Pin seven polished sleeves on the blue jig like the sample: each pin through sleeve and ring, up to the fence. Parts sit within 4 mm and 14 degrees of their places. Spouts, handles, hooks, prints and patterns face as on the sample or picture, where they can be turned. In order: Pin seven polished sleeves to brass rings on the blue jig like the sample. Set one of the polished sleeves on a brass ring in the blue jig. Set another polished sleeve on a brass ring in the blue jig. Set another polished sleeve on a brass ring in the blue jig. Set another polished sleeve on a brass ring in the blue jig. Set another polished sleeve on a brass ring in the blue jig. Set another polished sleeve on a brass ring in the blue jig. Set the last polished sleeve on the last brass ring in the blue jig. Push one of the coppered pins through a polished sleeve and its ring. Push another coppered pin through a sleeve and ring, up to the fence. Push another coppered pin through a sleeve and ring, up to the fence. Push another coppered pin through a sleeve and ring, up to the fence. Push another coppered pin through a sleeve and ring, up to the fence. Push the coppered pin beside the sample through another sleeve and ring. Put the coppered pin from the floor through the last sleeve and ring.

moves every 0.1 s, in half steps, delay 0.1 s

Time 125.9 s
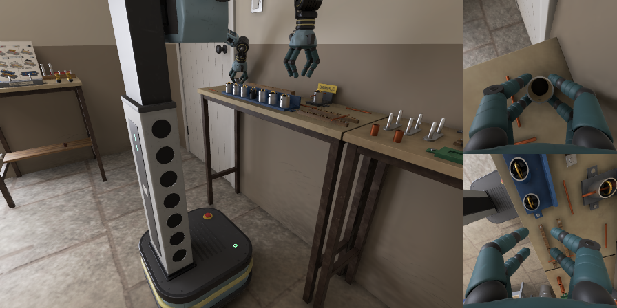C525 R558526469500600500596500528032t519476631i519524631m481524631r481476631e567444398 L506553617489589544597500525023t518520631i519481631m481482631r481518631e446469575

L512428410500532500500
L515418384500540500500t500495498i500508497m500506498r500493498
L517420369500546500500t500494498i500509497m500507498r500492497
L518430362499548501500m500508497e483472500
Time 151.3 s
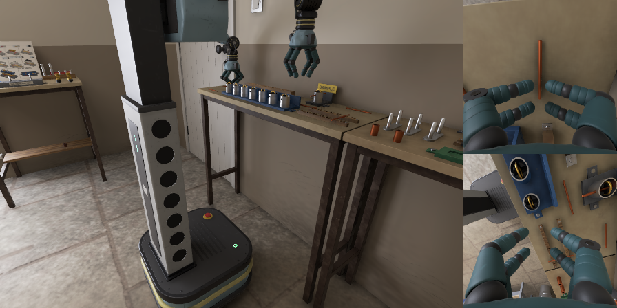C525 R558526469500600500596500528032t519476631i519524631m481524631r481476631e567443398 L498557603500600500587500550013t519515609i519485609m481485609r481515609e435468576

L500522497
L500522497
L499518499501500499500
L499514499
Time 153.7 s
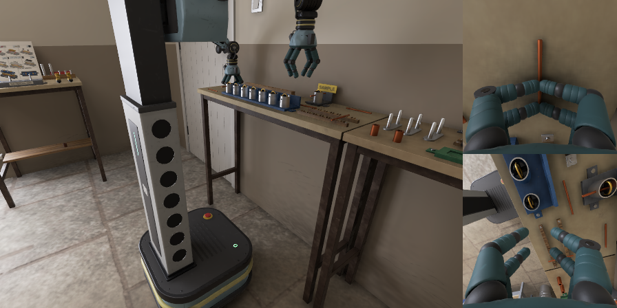C525 R558526469500600500596500528032t519476631i519524631m481524631r481476631e567443398 L498563604500600500586500550000t519506609i519494609m481494609r481506609e437470576

L496490493500502500500
L492484486500504500500t500494496i500509493m500509493r500491493
L475468460500516500500
L453448423500530500500t500493495i500510492m500511492r500490492
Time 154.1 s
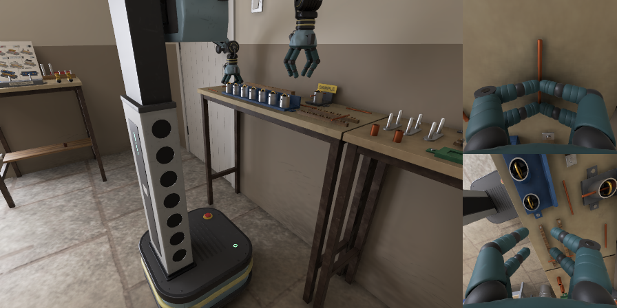C525 R558526469500600500596500528032t519476631i519524631m481524631r481476631e567444398 L498562603500600500587500550000t519506609i519494609m481494609r481506609e436469576

L432434385500548500500i500511491m500511491
L419434355500562500500t500493494r500489491
L418448342499570501500t500492494i500512490m500512490
L426468340499574501500i500513489m500513489r500488490
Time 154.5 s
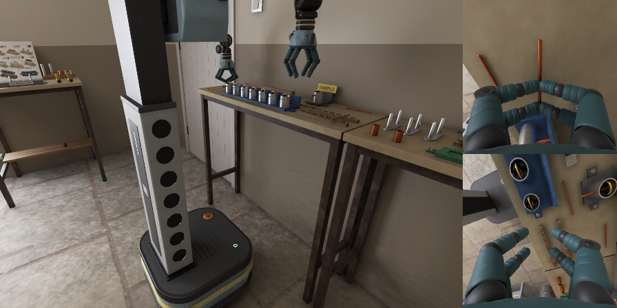C525 R558526469500600500596500528032t519476631i519524631m481524631r481476631e568444398 L489553587501600501596499529000t519506609i519494609m481494609r481506609e420465575

L440486348497576503500
L454496357497578503500
L470498370497578503500
L484500378499578501500
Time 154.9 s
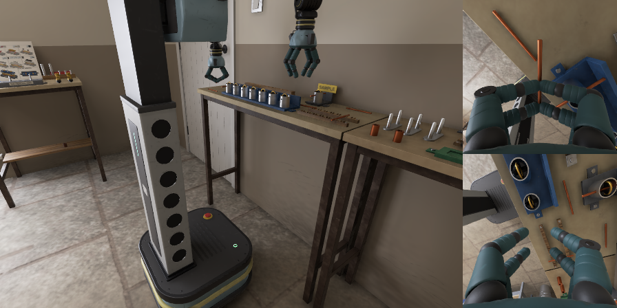C525 R558526469500600500596500528032t519476631i519524631m481524631r481476631e568444398 L479549565501600501600499492000t519506609i519494609m481494609r481506609e407465571

L499500391499578501500e542502517
L515500401499578501500e569498525
L529502415499574501500e583498528
L536512431499568501500
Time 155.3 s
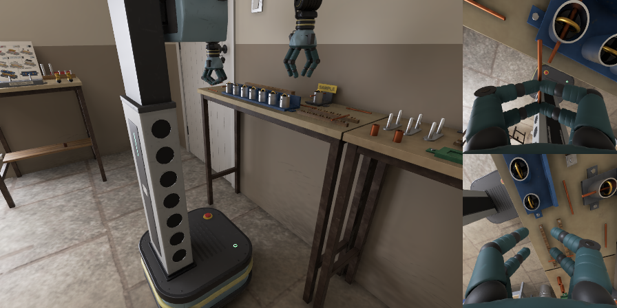C525 R558526469500600500596500528032t519476631i519524631m481524631r481476631e568444398 L477549544500600501583500444000t519506609i519494609m481494609r481506609e413466573

L534520449499554499500
L526524466499536499500
L514520480499520499500
hold
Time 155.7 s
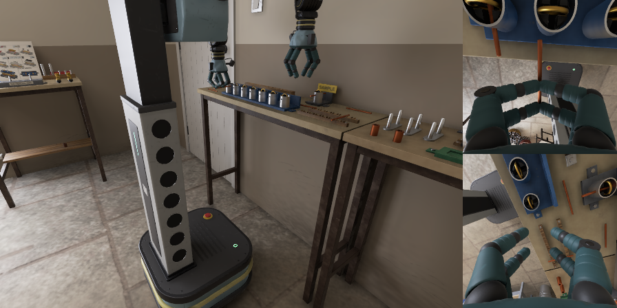C525 R558526469500600500596500528032t519476631i519524631m481524631r481476631e568443398 L482551535500600501562501421000t519506609i519494609m481494609r481506609e426467576

L501506496
hold
hold
hold
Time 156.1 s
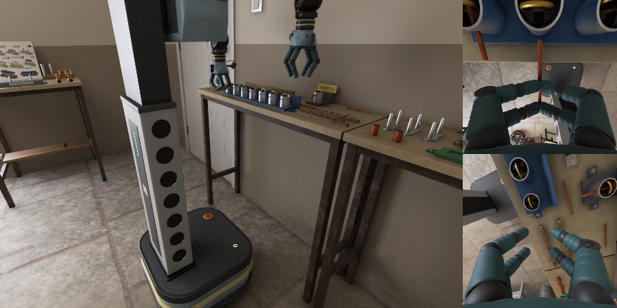C525 R558526469500600500596500528032t519476631i519524631m481524631r481476631e568443398 L484553533500600500557500418000t519506609i519494609m481494609r481506609e429468576

hold
L501498501
L504498501
L507498504
L508498506
L510498507
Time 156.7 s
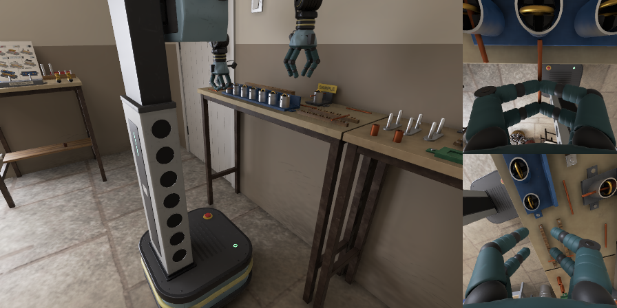C525 R558526469500600500596500528032t519476631i519524631m481524631r481476631e568443398 L485553533500600500557500418000t519506609i519494609m481494609r481506609e429467576

L510500507
L510500507
L510500507
L511498506
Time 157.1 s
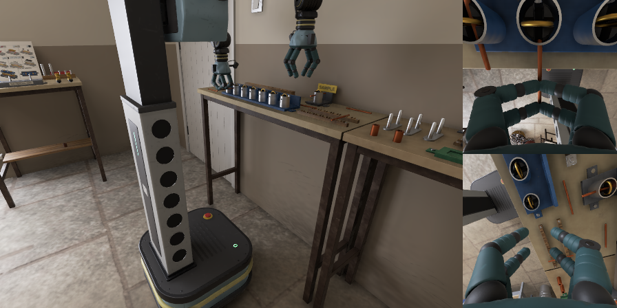C525 R558526469500600500596500528032t519476631i519524631m481524631r481476631e568443398 L486553535500600500557500418000t519506609i519494609m481494609r481506609e430467576

L511498506
L510500507
L510500507
L508500506
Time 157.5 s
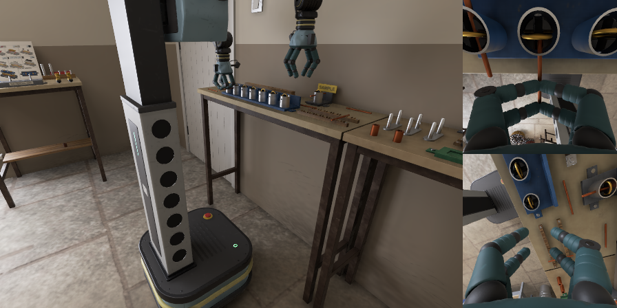C525 R558526469500600500596500528032t519476631i519524631m481524631r481476631e568443398 L488553536500600500557500418000t519506609i519494609m481494609r481506609e431467576

L510498507
L510498507
L510500507
L511500506
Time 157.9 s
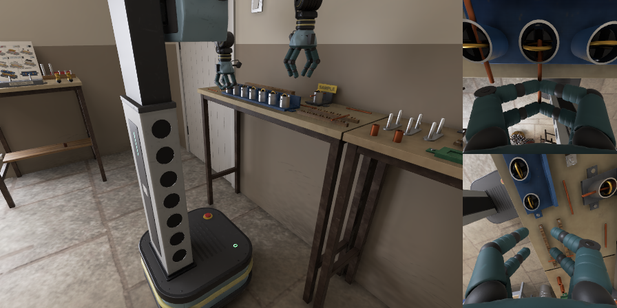C525 R558526469500600500596500528032t519476631i519524631m481524631r481476631e568443398 L490553538500600500557500418000t519506609i519494609m481494609r481506609e432467576

L511500506
L510498507
L510498507
L510500507
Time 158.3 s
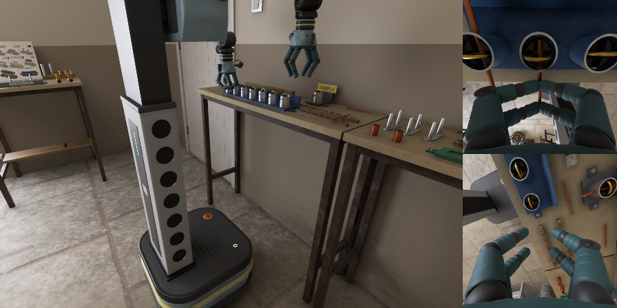C525 R558526469500600500596500528032t519476631i519524631m481524631r481476631e568443398 L492553539500600500557500418000t519506609i519494609m481494609r481506609e433467576

L508500506
L497500497
hold
hold
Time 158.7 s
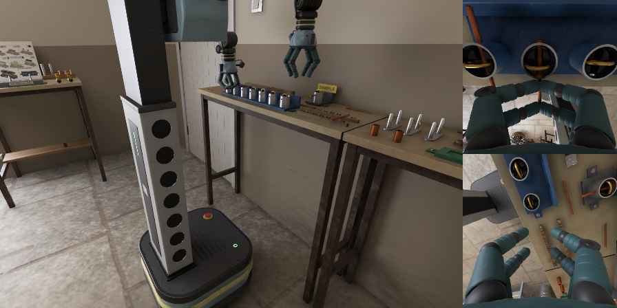C525 R558526469500600500596500528032t519476631i519524631m481524631r481476631e568443398 L494553540500600500557500418000t519506609i519494609m481494609r481506609e434467576

hold
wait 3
L500498500
L504498501500498500500
L506498503
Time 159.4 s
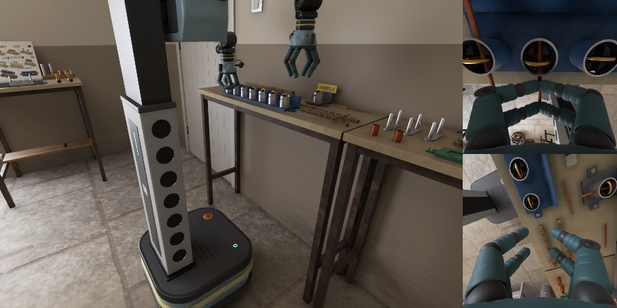C525 R558526469500600500596500528032t519476631i519524631m481524631r481476631e568443398 L493553539500600500557500418000t519506609i519494609m481494609r481506609e434467576

L506498503
L503500503
hold
hold
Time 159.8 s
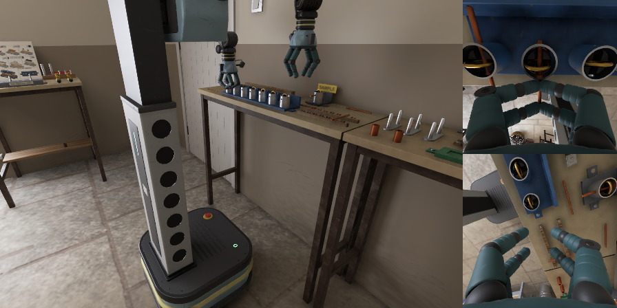C525 R558526469500600500596500528032t519476631i519524631m481524631r481476631e568443398 L494553540500600500558500418000t519506609i519494609m481494609r481506609e434467576

hold
Lt500494495i500510492m500510492r500491493
Lt500498499i500503498m500503498r500497498
Lt500501500i500499500m500499500r500501500
L499498499t500504500i500496500m500496500r500504500
Lt500506500i500494500m500494500r500506500
Lt500507500i500493500m500493500r500507500
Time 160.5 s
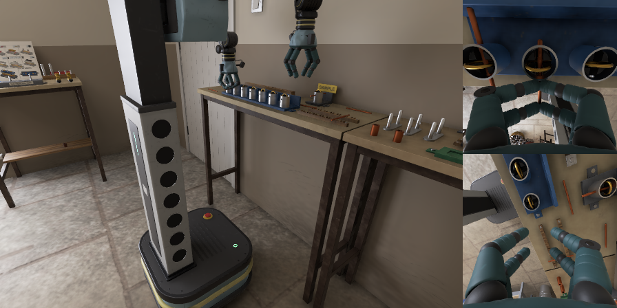C525 R558526469500600500596500528032t519476631i519524631m481524631r481476631e568443398 L494553540500600500558500418000t519506609i519493609m481493609r481506609e434467576

hold
hold
hold
L496500496r500501500
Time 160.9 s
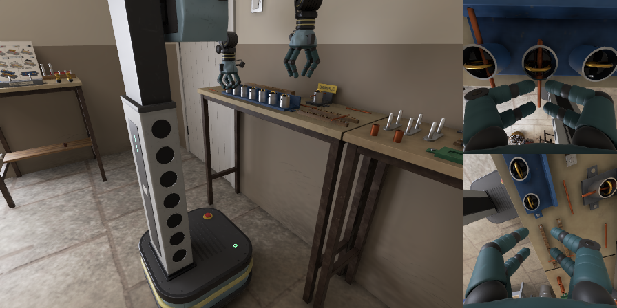C525 R558526469500600500596500528032t519476631i519524631m481524631r481476631e568443398 L494553540500600500558500418011t519514609i519486609m481486609r481513609e434467576

L490500493
L480500486
L469498477
L456498470
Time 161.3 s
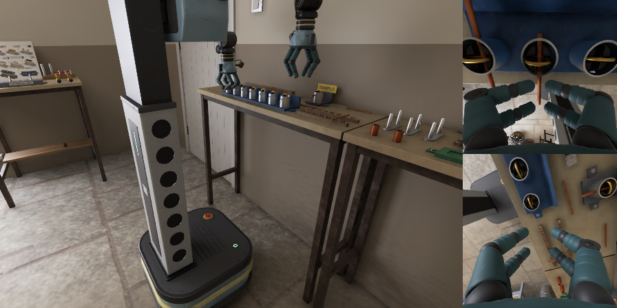C525 R558526469500600500596500528032t519476631i519524631m481524631r481476631e568443398 L492553539500600500558500418012t519514609i519486609m481486609r481514609e434467576

L451498464
L454500467
L459502473
L468504487
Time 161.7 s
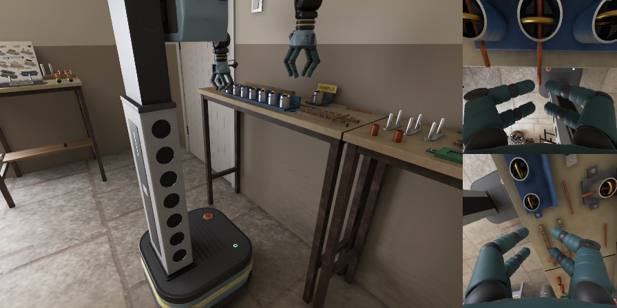C525 R558526469500600500596500528032t519476631i519524631m481524631r481476631e568443398 L485553534500600500558500418012t519514609i519486609m481486609r481514609e429468576

L475506500
L480508511
L484510513
L489508511
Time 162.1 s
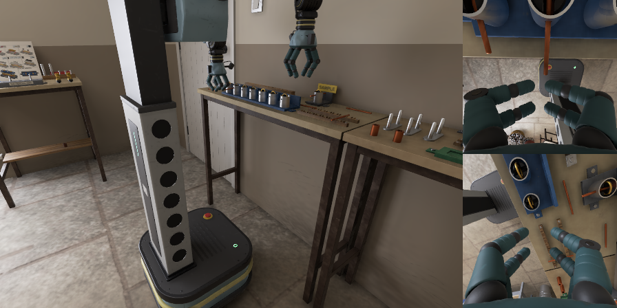C525 R558526469500600500596500528032t519476631i519524631m481524631r481476631e568443398 L481554533500600500558500418012t519514609i519486609m481486609r481514609e425469576

L497504508
L504500507
L510500507
L515500510
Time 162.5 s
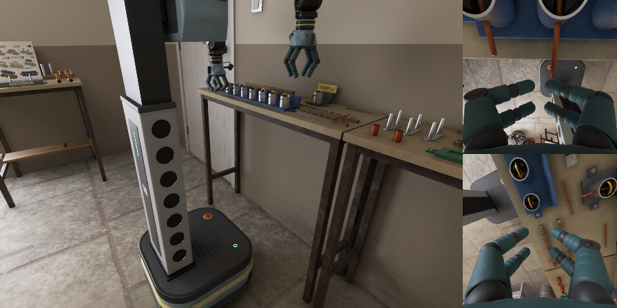C525 R558526469500600500596500528032t519476631i519524631m481524631r481476631e568443398 L481555535500600500558500418012t519514609i519486609m481486609r481514609e423469575

L517500511
L520498511
L518498513
L517498511
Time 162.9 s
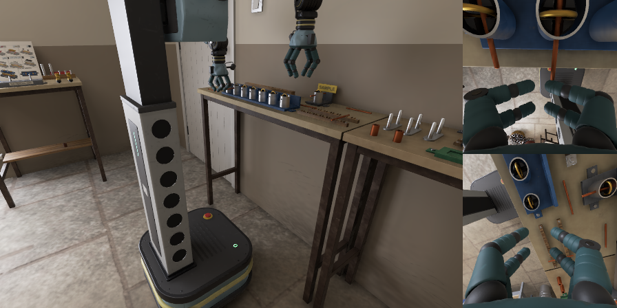C525 R558526469500600500596500528032t519476631i519524631m481524631r481476631e568443398 L483555537500600500558500418012t519514609i519486609m481486609r481514609e425468576

L514498509
L510500507
L506500503
hold
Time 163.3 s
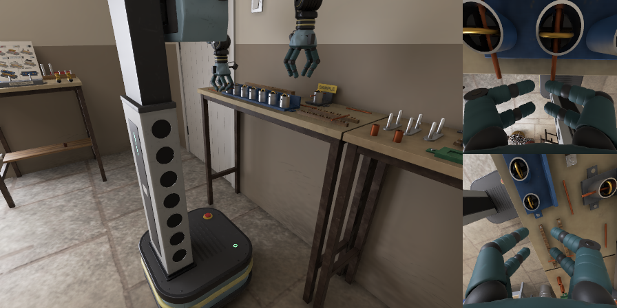C525 R558526469500600500596500528032t519476631i519524631m481524631r481476631e568443398 L486555539500600500558500418012t519514609i519486609m481486609r481514609e427468576

hold
L499496499
L499488499
L499478501500498500500t500501500i500499500m500499500r500501500e497488500
L497460508500490500500e486478500
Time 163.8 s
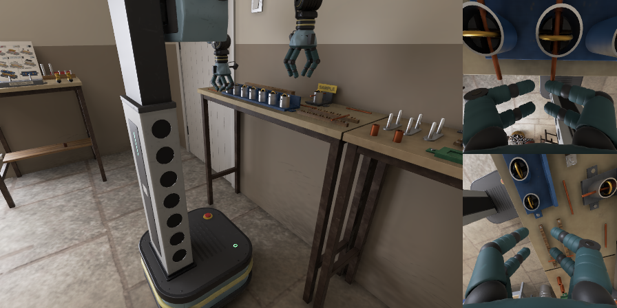C525 R558526469500600500596500528032t519476631i519524631m481524631r481476631e568443398 L486555539500600500558500418012t519514609i519486609m481486609r481514609e427468576

L491446520501476501500e467476498
L486452539501454501500
L480468556500432500500
L477484571500416500500
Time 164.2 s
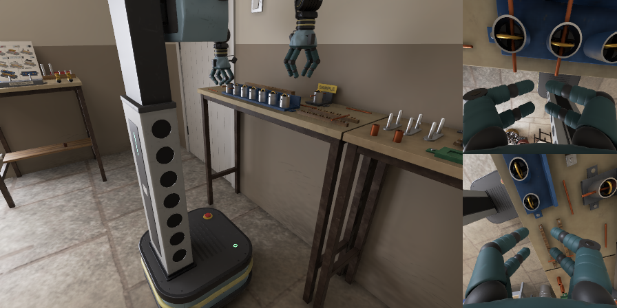C525 R558526469500600500596500528032t519476631i519524631m481524631r481476631e568443398 L485547542500600500567500426013t519515609i519485609m481485609r481515609e422465575

L474494579500408500500
L475498583500404500500
L474500582500404500500
L474498582501404501500
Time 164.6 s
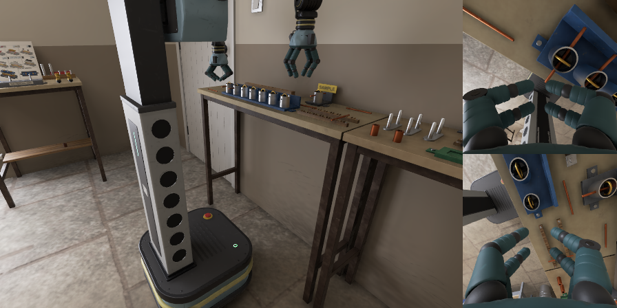C525 R558526469500600500596500528032t519476631i519524631m481524631r481476631e568443398 L482546555500600500595500468013t519515609i519485609m481485609r481515609e412465573

L474500582501404501500
L474510582501404501500
L474522579503408500500
L478542566503422500500
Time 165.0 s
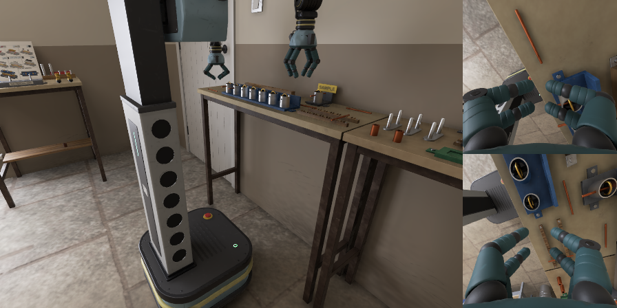C525 R558526469500600500596500528032t519476631i519524631m481524631r481476631e568443398 L478546569500600499597500523013t519515609i519485609m481485609r481515609e406465570

L484556552503440500500
L490552532501462499500
L494538517501480499500
L496520504
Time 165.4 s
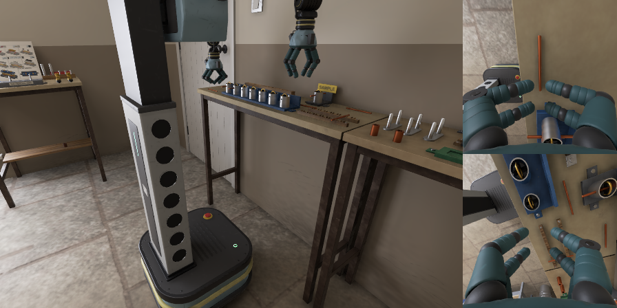C525 R558526469500600500596500528032t519476631i519524631m481524631r481476631e568443398 L475554579500600500581501558013t519515609i519485609m481485609r481515609e406466570

hold
hold
L500500497
hold
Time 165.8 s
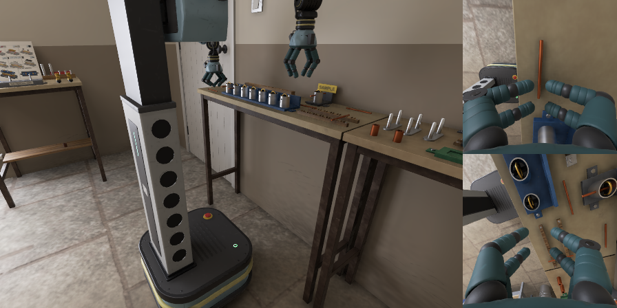C525 R558526469500600500596500528032t519476631i519524631m481524631r481476631e568443398 L474557580500600500579500561013t519515609i519485609m481485609r481515609e407466571

hold
L499506496500504500500
L497512494500506500500
L497520494500506500500
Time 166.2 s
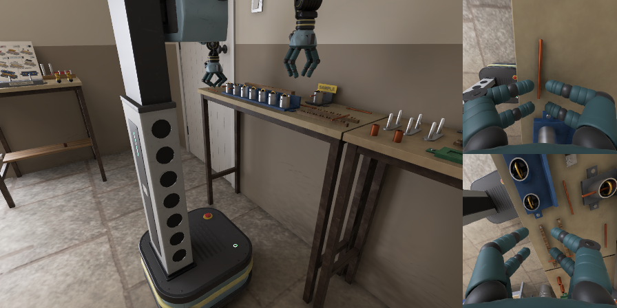C525 R558526469500600500596500528032t519476631i519524631m481524631r481476631e568443398 L474557580500600500580500560013t519515609i519485609m481485609r481515609e407466571

L497522497
L499522499500502500500
L499518499
L499514499e515498507
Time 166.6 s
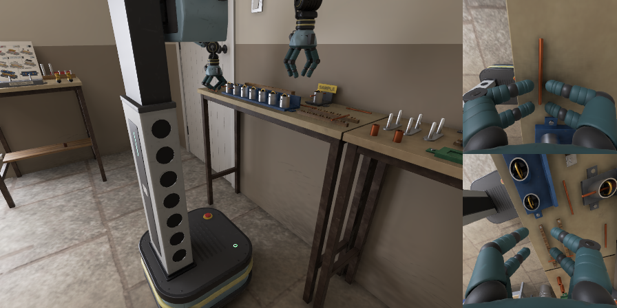C525 R558526469500600500596500528032t519476631i519524631m481524631r481476631e568443398 L474561579500600500581500558013t519515609i519485609m481485609r481515609e409467571

L500508497
hold
hold
hold
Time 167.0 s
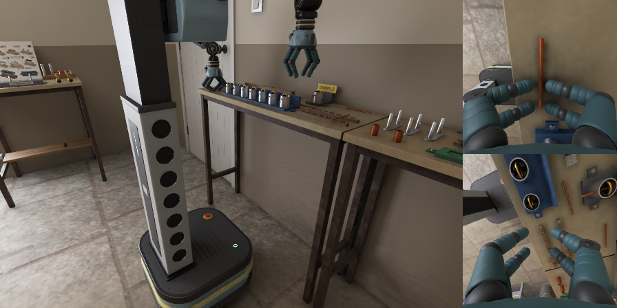C525 R558526469500600500596500528032t519476631i519524631m481524631r481476631e568443398 L474563579500600500581500558013t519515609i519485609m481485609r481515609e410466572

Lt500495500i500505500m500505500r500495500
hold
Lt500495500i500505500m500505500r500495500
Lt500495500i500505500m500505500r500495500
Lt500495500i500505500m500505500r500495500
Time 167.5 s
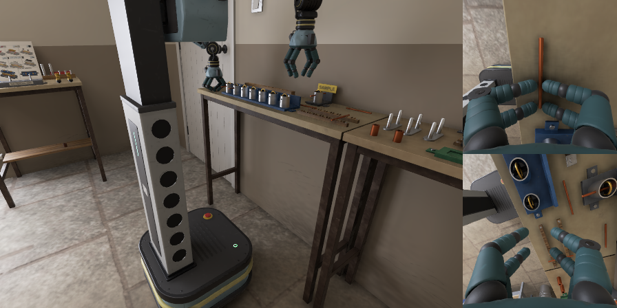C525 R558526469500600500596500528032t519476631i519524631m481524631r481476631e568443398 L474563579500600500581500558005t519510609i519489609m481489609r481511609e410466572

Lt500495500i500505500m500505500r500495500
Lt500499499i500502498m500502498r500498498
L499500499t500499498i500503497m500503497r500497497
Lt500498498i500504497m500505497r500496497
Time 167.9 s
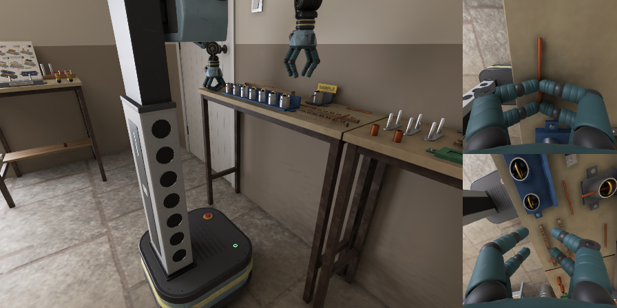C525 R558526469500600500596500528032t519476631i519524631m481524631r481476631e568443398 L474563579500600500581500558000t519506609i519493609m481493609r481506609e410466572

Lt500497498
Li500505498
Lt500496498i500505497m500505497r500495497
Li500506496m500506496
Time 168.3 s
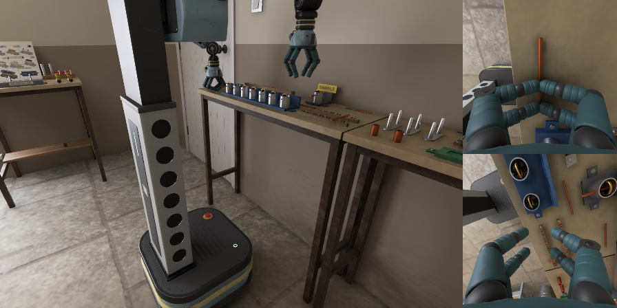C525 R558526469500600500596500528032t519476631i519524631m481524631r481476631e568443398 L474563579500600500581500558000t519506608i519494608m481494609r481506608e410466572

Lt500495497r500494496
L499500499i500507495m500507495r500493495
L499498499
L499496499t500494496i500508494m500508494r500492495
L499492496500502500500
L497486489500506500500t500493495i500509493m500510493r500491494
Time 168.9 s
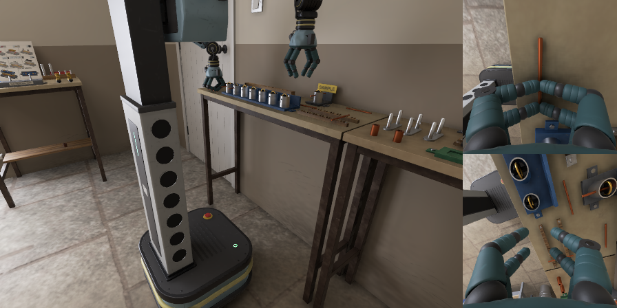C525 R558526469500600500596500528032t519476631i519524631m481524631r481476631e568443398 L474563579500600500581500558000t519506609i519494609m481494609r481506609e410466572

L497470466500520500500
L495448435500538500500t500493494i500511492m500511491r500490492
L497434402500558500500
L500434374500576500500t500492493i500512491m500512490r500489491
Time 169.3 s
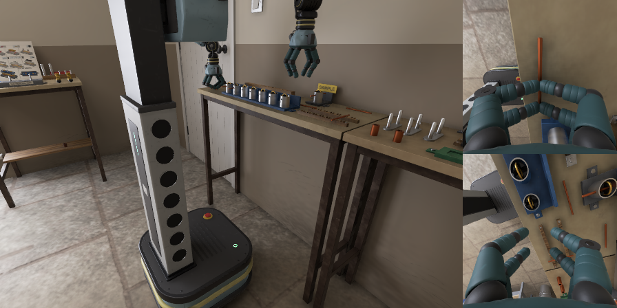C525 R558526469500600500596500528032t519476631i519524631m481524631r481476631e568443398 L474558575500600500586500550000t519506609i519494609m481494609r481506609e407466571

L507446361500588500500
L515466359499594501500t500491493i500513490m500513489r500488490
L527484364499596501500
L538496370499598501500
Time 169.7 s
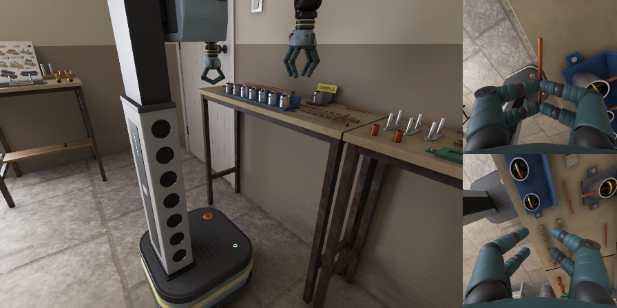C525 R558526469500600500596500528032t519476631i519524631m481524631r481476631e568443398 L475549554500600501600500506000t519506609i519494609m481494609r481506609e406465570

L548500377499598501500e628504536
L557500384499598501500
L563504396499592501500
L566512410497584500500
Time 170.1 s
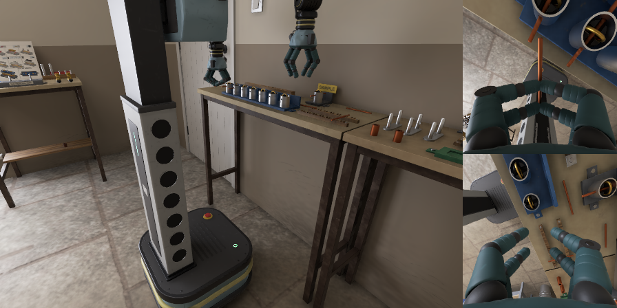C525 R558526469500600500596500528032t519476631i519524631m481524631r481476631e568443398 L482548534499600501588501452000t519506609i519494609m481494609r481506609e425467576

L557520430499566499500
L540524452499546499500
L521522473499526499500
hold
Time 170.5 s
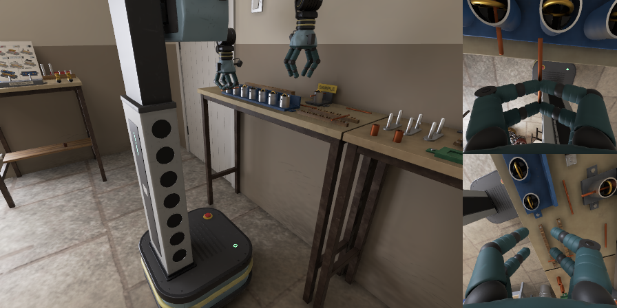C525 R558526469500600500596500528032t519476631i519524631m481524631r481476631e568443398 L492551521499600501561501421000t519506609i519494609m481494609r481506609e446469575

L501506496
hold
hold
hold
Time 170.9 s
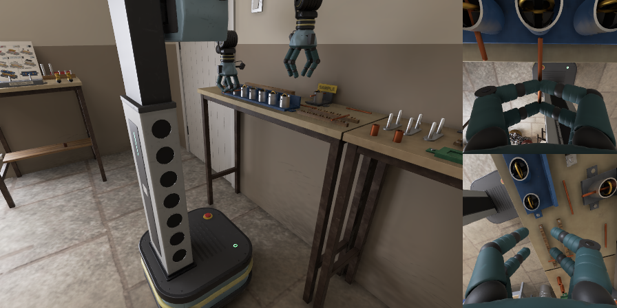C525 R558526469500600500596500528032t519476631i519524631m481524631r481476631e568443398 L493553520500600500557500418000t519506609i519494609m481494609r481506609e449470575

Lt500491492i500513489m500513488
hold
L499500501
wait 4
L500498500
L503498503
L506498506
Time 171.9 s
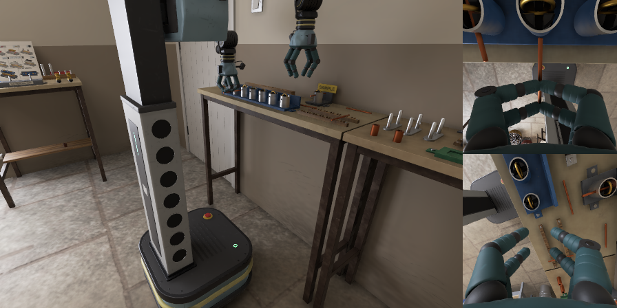C525 R558526469500600500596500528032t519476631i519524631m481524631r481476631e568443398 L493553520500600500557500418000t519506609i519494609m481494609r481506609e448470575

L508500506
L510500507
L499500499
hold
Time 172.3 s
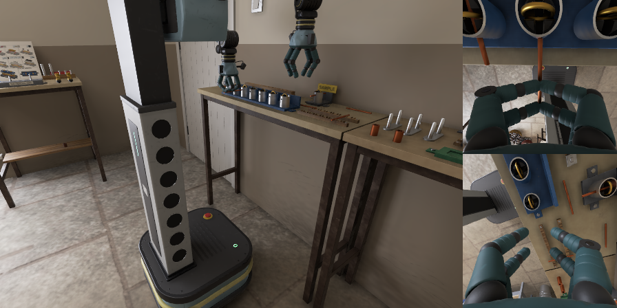C525 R558526469500600500596500528032t519476631i519524631m481524631r481476631e568443398 L494553521499600500557500418000t519506609i519494609m481494609r481506609e448470575

hold
hold
hold
hold
